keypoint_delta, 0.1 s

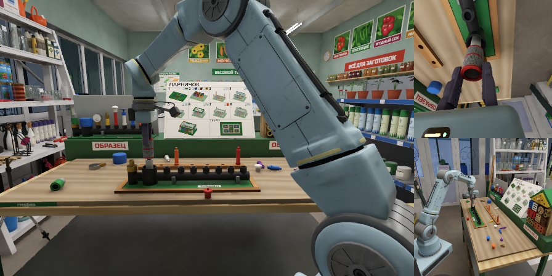R -179 124 635, 0 100 0, 3 0 -100, 31. Base. Camera 288, 0 18 98, 100 0 0

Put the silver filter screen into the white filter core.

R500501500501500495501500504 B500500500
